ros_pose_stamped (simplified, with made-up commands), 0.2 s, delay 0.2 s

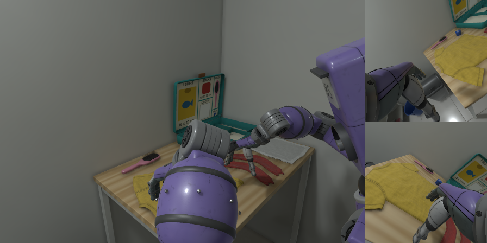R 520 -64 135, 0 0 -100, 100 4 0, 96, tips 15 -9 124, 21 103 125, 4 105 126, -12 104 122. L 451 302 217, 0 0 -100, -100 0 0, 96, tips 15 8 124, 21 -103 125, 4 -105 126, -12 -104 122. Base. Camera 95 592 581, 71 -63 -33, -67 -74 -2
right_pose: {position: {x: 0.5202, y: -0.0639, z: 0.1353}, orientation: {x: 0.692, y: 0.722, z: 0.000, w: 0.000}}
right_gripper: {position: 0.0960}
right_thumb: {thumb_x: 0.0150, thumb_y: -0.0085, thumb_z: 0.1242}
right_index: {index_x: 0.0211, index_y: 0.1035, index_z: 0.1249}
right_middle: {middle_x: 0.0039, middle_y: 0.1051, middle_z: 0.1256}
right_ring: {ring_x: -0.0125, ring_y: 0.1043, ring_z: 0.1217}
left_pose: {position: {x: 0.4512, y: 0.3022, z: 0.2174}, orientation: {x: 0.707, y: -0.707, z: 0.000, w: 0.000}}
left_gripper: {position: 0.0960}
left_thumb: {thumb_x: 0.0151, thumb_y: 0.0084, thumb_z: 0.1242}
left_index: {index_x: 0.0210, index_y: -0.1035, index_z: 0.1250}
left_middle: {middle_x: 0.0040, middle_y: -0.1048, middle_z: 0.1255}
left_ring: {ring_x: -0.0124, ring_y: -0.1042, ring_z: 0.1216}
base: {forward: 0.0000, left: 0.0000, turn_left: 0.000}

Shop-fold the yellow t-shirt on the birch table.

right_pose: {position: {x: 0.5319, y: -0.0813, z: 0.1312}, orientation: {x: 0.646, y: 0.763, z: -0.001, w: 0.001}}
right_gripper: {position: 0.0885}
right_thumb: {thumb_x: 0.0150, thumb_y: -0.0039, thumb_z: 0.1246}
right_index: {index_x: 0.0211, index_y: 0.0967, index_z: 0.1260}
right_middle: {middle_x: 0.0040, middle_y: 0.0994, middle_z: 0.1256}
right_ring: {ring_x: -0.0125, ring_y: 0.0980, ring_z: 0.1217}
left_pose: {position: {x: 0.4600, y: 0.2710, z: 0.2050}, orientation: {x: 0.707, y: -0.707, z: 0.000, w: 0.000}}
left_gripper: {position: 0.0877}
left_thumb: {thumb_x: 0.0151, thumb_y: 0.0037, thumb_z: 0.1248}
left_index: {index_x: 0.0209, index_y: -0.0995, index_z: 0.1252}
left_middle: {middle_x: 0.0040, middle_y: -0.0990, middle_z: 0.1255}
left_ring: {ring_x: -0.0124, ring_y: -0.0980, ring_z: 0.1216}
base: {forward: -0.0001, left: -0.0003, turn_left: 0.000}
